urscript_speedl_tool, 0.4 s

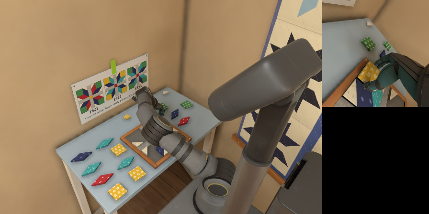R -16 827 944, -6 100 -7, 70 10 70, 52, tips 13 7 105, 18 71 106, 3 72 105. Base. Camera 1691, 1 63 78, 100 -1 0

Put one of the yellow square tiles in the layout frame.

speedl(in_tool([0.000, 0.005, 0.011, 0.02, 0.02, 0.00]), a=5)
rq_move(139)
set_thumb([0.000, 0.000, 0.000])
set_index([0.000, 0.000, 0.000])
set_middle([0.000, 0.000, 0.000])
set_base([0.000, 0.000, 0.000])
